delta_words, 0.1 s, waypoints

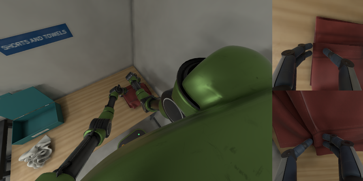R 2 903 570, -3 100 -2, -85 -3 -53, 26, tips 0 -23 145, 12 21 146, -12 21 147. L -139 903 471, -8 97 21, 85 -5 53, 28, tips 0 23 146, 12 -22 147, -12 -22 147. Base. Head -35 60. Camera 959, 0 87 50, 100 0 0

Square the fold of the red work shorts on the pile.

R left 2 down 4 tipaway 0 close 26t500521491i500485495m500483494 L down 2 tipaway 0 close 9t500494499i500505499m500504499 B500500500 E505499
